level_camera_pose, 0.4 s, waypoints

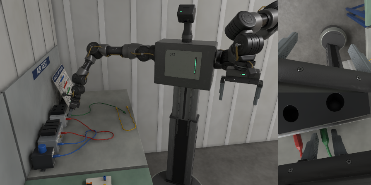R -514 753 1416, -39 92 -6, -15 0 99, 28. L 378 338 758, 0 100 0, -92 0 38, 110. Base. Camera 1710, 0 38 93, 100 0 0
R372688604461592494485500599028 L594584440500600500408500538110 B500500500

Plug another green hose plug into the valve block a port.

R374685605460591494485500599028 L595584440
